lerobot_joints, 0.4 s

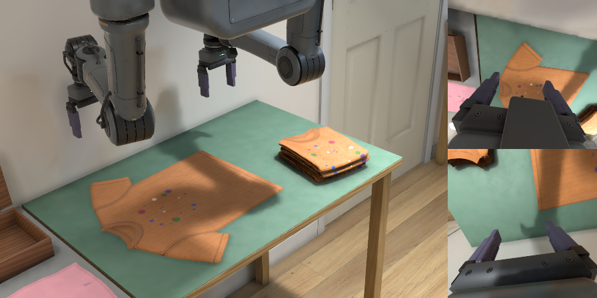R joints -3 -1 8 102 -6 -99 -2, 411 -285 198, 0 0 -100, 0 100 0, 94. L joints 6 -1 -18 94 4 -100 15, 448 120 212, 0 0 -100, 0 -100 0, 94. Torso joints 658. Base. Camera -930 877 973, 66 -58 -49, -68 -73 -5
{"right_j1.pos": -3.1, "right_j2.pos": -1.5, "right_j3.pos": 8.1, "right_j4.pos": 102.4, "right_j5.pos": -6.3, "right_j6.pos": -99.3, "right_j7.pos": -1.9, "right_grip.pos": 100, "left_j1.pos": 5.8, "left_j2.pos": -1.3, "left_j3.pos": -18.3, "left_j4.pos": 94.4, "left_j5.pos": 3.6, "left_j6.pos": -100.3, "left_j7.pos": 14.8, "left_grip.pos": 100, "t1.pos": 657.7, "forward.pos": 0.0, "left.pos": 0.0, "turn_left.pos": 0.0}

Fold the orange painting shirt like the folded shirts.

{"right_j1.pos": -3.1, "right_j2.pos": -1.5, "right_j3.pos": 8.1, "right_j4.pos": 103.4, "right_j5.pos": -6.1, "right_j6.pos": -100.2, "right_j7.pos": -2.2, "right_grip.pos": 100, "left_j1.pos": 5.9, "left_j2.pos": -1.2, "left_j3.pos": -18.5, "left_j4.pos": 95.4, "left_j5.pos": 3.9, "left_j6.pos": -101.4, "left_j7.pos": 14.7, "left_grip.pos": 100, "t1.pos": 636.8, "forward.pos": 0.0, "left.pos": 0.0, "turn_left.pos": 0.0}
